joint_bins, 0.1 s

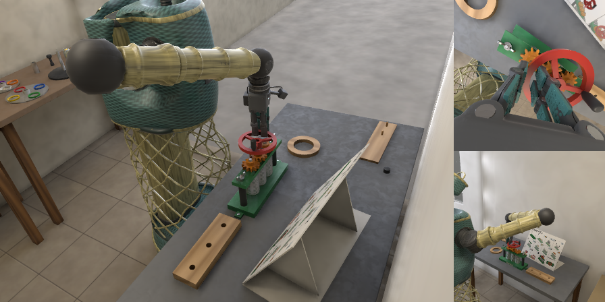R joints 128 49 56 136 -75 -71 -119, 502 -160 215, -2 0 -100, 27 -96 -1, 17. Torso joints 645. Base. Camera 982 -1028 862, -47 65 -59, 85 52 -10

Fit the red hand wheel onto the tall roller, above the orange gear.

128 128 128 128 128 128 128 0 128 128 128 128
